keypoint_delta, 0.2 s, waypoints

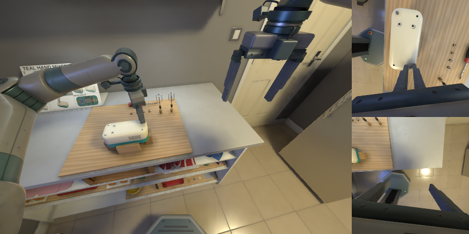R 225 207 313, 0 100 0, 100 0 0, 128. L -162 389 396, 0 100 0, -45 0 89, 15. Base. Camera 1401, 0 69 73, 100 0 0

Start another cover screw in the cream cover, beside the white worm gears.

R499500500 L499492500501500500500500500 B501500500
